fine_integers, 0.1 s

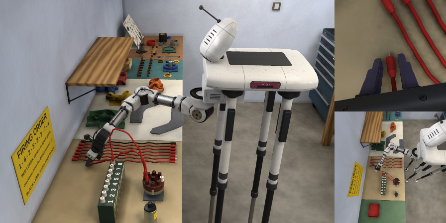R 848 127 23, 46 -14 -88, -31 -95 -1, 26. Base. Camera 344 1630 1202, 4 -87 -49, -100 -5 0
84756,12703,2338,29454,-4676,7522,2623,0,0,0

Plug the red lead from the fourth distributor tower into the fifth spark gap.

84432,12792,1476,29453,-4705,7514,2623,-5,3,0
